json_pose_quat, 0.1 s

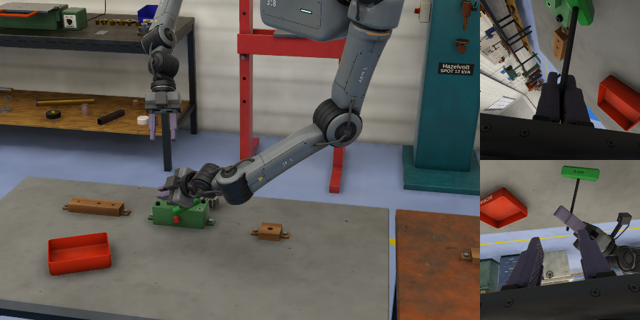R 326 -245 278, 33 50 -80, -81 58 3, 46. L 380 -161 155, 17 -87 -47, 56 47 -68, 10. Base. Camera 1127 1268 971, -52 -75 -41, -82 57 0
{"right": {"position": [0.326, -0.245, 0.278], "rotation": [0.276, -0.431, 0.845, 0.156], "gripper": 0.046}, "left": {"position": [0.380, -0.161, 0.155], "rotation": [0.221, 0.216, 0.830, -0.464], "gripper": 0.010}, "base": [0.000, 0.000, 0.000]}

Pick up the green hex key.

{"right": {"position": [0.321, -0.238, 0.291], "rotation": [0.325, -0.477, 0.795, 0.184]}, "left": {"position": [0.378, -0.160, 0.159], "rotation": [0.128, 0.095, 0.848, -0.506], "gripper": 0.000}}
